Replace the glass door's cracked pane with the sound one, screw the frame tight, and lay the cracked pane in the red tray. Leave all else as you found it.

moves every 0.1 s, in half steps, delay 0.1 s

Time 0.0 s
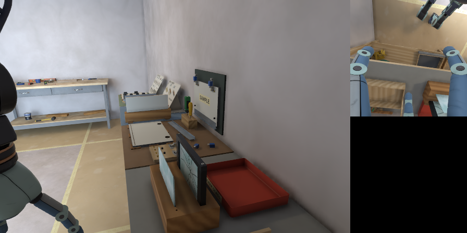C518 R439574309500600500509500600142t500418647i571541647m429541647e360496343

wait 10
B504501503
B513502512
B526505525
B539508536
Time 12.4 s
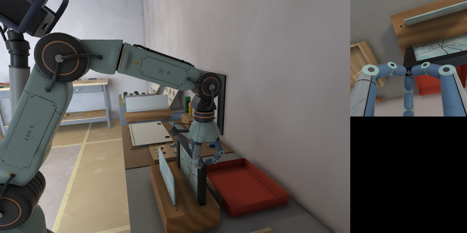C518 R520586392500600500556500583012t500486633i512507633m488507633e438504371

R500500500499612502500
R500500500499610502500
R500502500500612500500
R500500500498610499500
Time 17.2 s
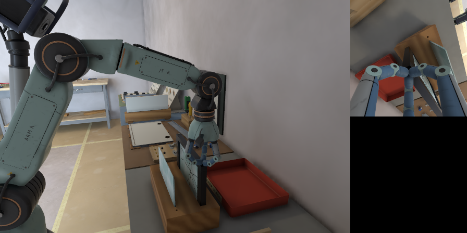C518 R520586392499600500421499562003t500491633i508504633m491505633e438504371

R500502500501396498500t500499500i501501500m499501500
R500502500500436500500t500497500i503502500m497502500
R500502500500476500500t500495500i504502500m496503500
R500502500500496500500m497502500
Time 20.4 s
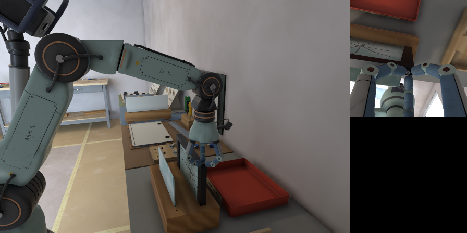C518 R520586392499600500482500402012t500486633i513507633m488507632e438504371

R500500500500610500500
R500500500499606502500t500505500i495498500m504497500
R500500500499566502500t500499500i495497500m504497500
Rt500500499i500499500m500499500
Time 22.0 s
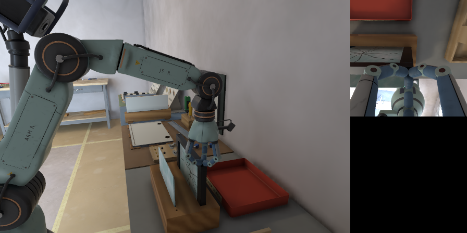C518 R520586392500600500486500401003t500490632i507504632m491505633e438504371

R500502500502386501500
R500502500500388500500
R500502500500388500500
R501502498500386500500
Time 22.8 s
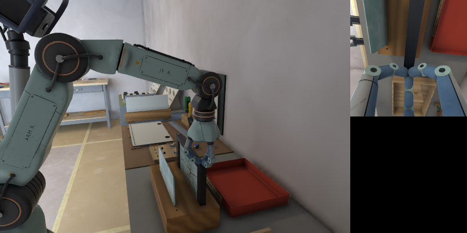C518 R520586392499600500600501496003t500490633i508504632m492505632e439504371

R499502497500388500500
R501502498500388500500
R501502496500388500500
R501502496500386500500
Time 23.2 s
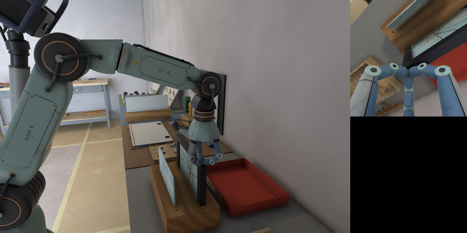C518 R520586392500600500570500571003t500490633i508504632m492505632e438504371

R501502498500386500500
R501502498502386501500
R501502498502388501500
R501502498501386498500
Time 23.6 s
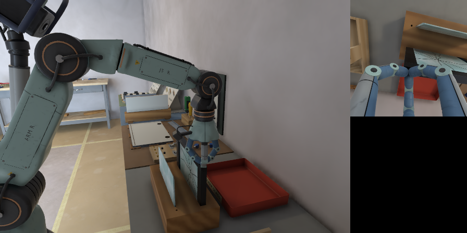C518 R520586392499600500494500600003t500490632i508504633m492505633e438504371

R501502498501386498500
R501502498500388500500
R501502498500388500500t500504498i495498497m505495496
R501502498500386500500t500501499i498499499m502498499
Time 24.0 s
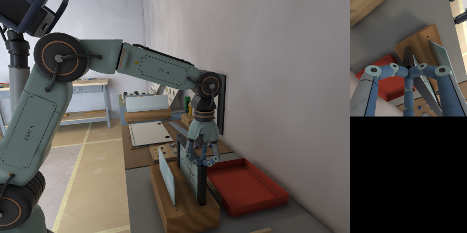C518 R520586392500600500422500562003t500490632i508504633m492505633e438504371

R501502498502396501500t500499500i501500500m499501500
R500502500502434501500t500496500i503501500m498502500
R500502500500476500500t500496500i504502500m497503500
hold
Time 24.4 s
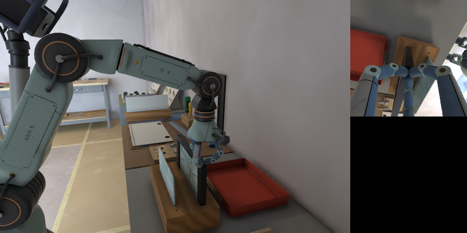C518 R520586392499600500400499498005t500489632i508505632m491506632e438504371

R500500500i503502500m498501500
R500500500500508500500m499500500
R500500500500546500500
R500500500500588500500
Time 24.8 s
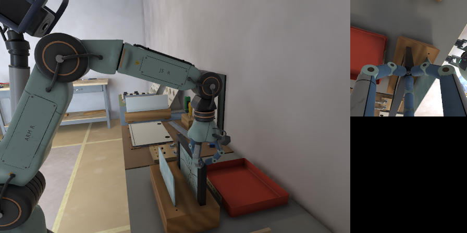C518 R520586392499600500400499498012t500486632i512507632m488508633e438504371

R500500500500608500500
R500500500498612499500
R502500501498612499500
R502500501500610500500
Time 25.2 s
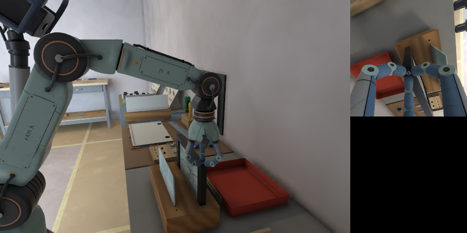C518 R520586392500600500425500566012t500486632i513507632m488507633e438504370

R500500500499612502500
R500500500499612502500
R500500500500612500500
R500500500500610500500
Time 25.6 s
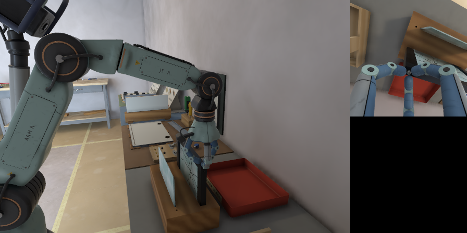C518 R520586392499600500498500600012t500486632i513507632m488507633e438504371

R500500500499612502500
R500500500499612502500
R500500500498614499500
R500500500498614499500
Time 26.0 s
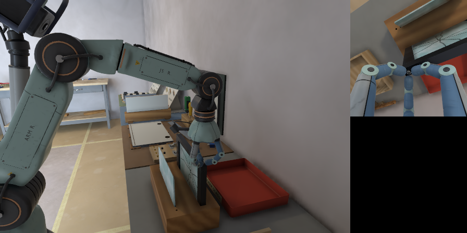C518 R520586392499600501572500569012t500486632i513507632m488507633e438504371

R500500500500612500500
R500500500499612502500
R500500500499612502500
R500500500500610500500
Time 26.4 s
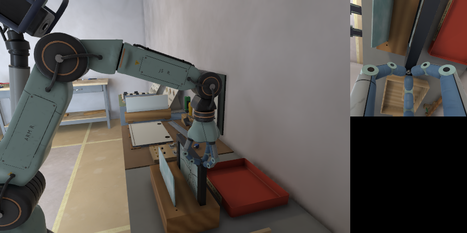C518 R520586392499600500600501492012t500486632i513507632m488507633e438504371

R500500500498610499500
R500500500498612499500
R500500500500612500500
R500500500500610500500
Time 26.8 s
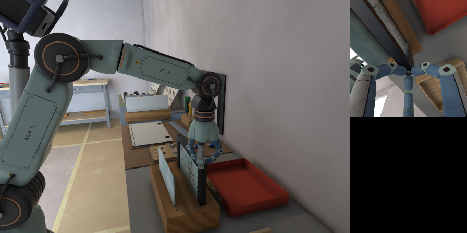C518 R520586392500600500561500421012t500486632i513507632m488507633e438504371

R500500500500610500500
R500500500499612502500
R500500500499612502500
R500500500498612499500t500505500i496498500m504497500
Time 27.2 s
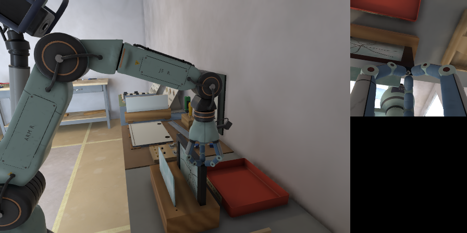C518 R520586392499600501482501402012t500486632i513507632m488507633e438504370

R498500499498612499500
R498500499498604499500t500505500i496498500m504497500
R500500500500566500500t500499500i496497500m505497500
R502502501500524500500i496497500m500500499
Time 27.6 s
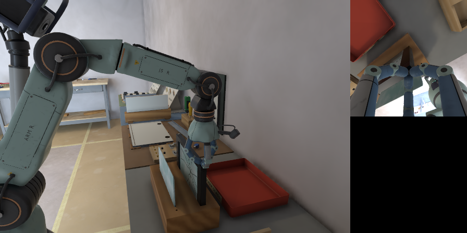C518 R520586392500600500416500445004t500490633i509505633m491505633e438504370

R501502498t500502499i499499499m502499498
Rt500505498i497499497m504498497
Ri497499497m505497497
Rt500504498
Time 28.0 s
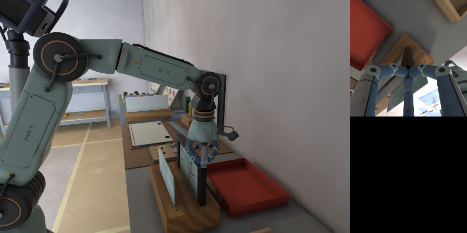C518 R520586392500600500411500455003t500490632i508504632m491505633e438504370

R500502500499492502500
R500502500500454500500
R502502501502412501500i496498497m506495496
R500502500502390501500
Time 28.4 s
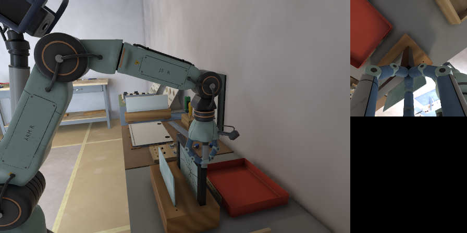C518 R520586392500600500418500443003t500490632i508505632m491505633e438504370

R500502500500386500500t500505497i495497496m506495495
R500502500501386498500i494497495m507495494
R500502500502388501500
R498502499502386501500
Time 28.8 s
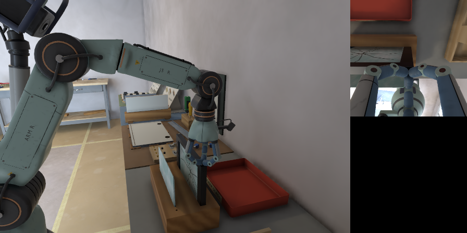C518 R521586392500600500486500401003t500490632i508505632m491505633e438504371

R500502500501388498500
R500502500501388498500
R501502498500386500500
R501502498500388500500
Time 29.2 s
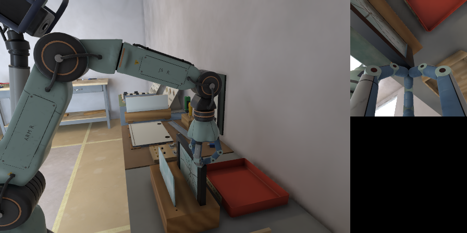C518 R520586392500600500564500423003t500490632i508505632m491505633e438504370

R501502498500388500500
R501502498502388501500
R501502498502386501500
R501502498500388500500
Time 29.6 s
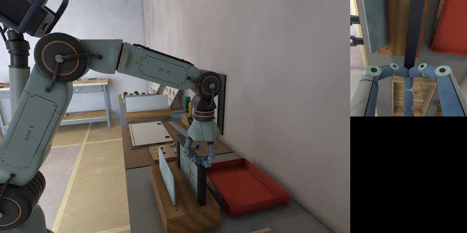C518 R520586392500600500600500497003t500490632i508505632m492505633e438504371

R499502497500388500500
R501502498500390500500
R501502498502388501500
R501502498502388501500
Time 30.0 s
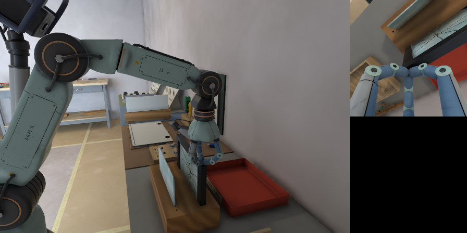C518 R520586392500600500569500572003t500490632i508505632m492505633e438504371

R501502498501386498500
R501502498501388498500
R501502498500390500500
R501502498500388500500
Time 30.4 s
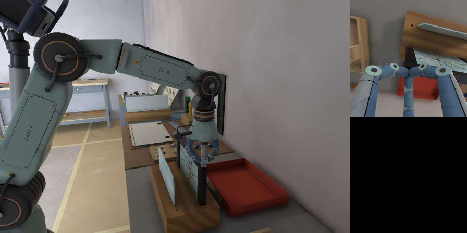C518 R520586392500600500493500600003t500491632i508505632m492505633e438504370

R501502498500388500500
R501502498502388501500
R501502498502390501500i495496496m505495496
R500502500501388498500t500501499i498499499m502498499
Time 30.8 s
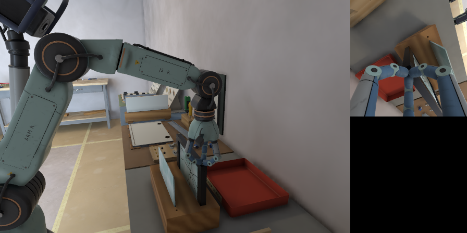C518 R520586392499600500422499562003t500491632i508505632m491505633e438504371

R500502500501396498500t500499500i501500500m499501500
R500502500500434500500t500497500i503502500m497502500
Rt500496500i504502500m497503500
R500502500500496500500
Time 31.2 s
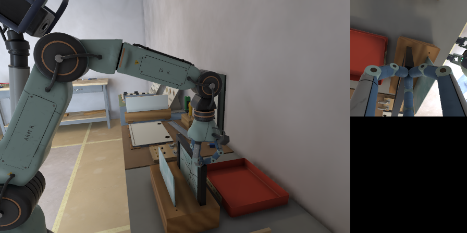C518 R520586392500600500400500498005t500490632i508506632m490505632e438504371

hold
Rt500499500m499500500
R500500500500508500500i501500500
R500500500500546500500
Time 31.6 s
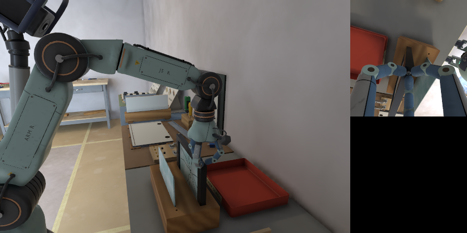C518 R520586392500600500400500496011t500486632i511507632m488508633e438504371

R500500500500588500500
R500500500500606500500
R500500500499612502500
R500500500497614501500
